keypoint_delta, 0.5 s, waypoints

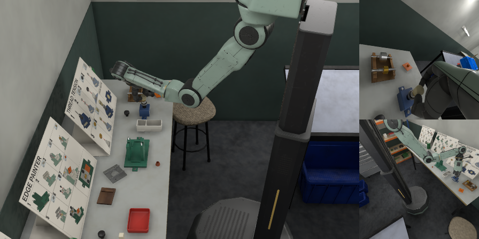R -180 1216 1540, -1 100 0, 77 0 64, 12, tips 21 35 129, 24 77 130, 8 54 75, -14 51 67. Base. Camera 1313, 0 66 75, 100 1 0

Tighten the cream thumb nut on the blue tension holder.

R501501504520500483478500517t500496500i500503500m500500500r500500500 B500500500
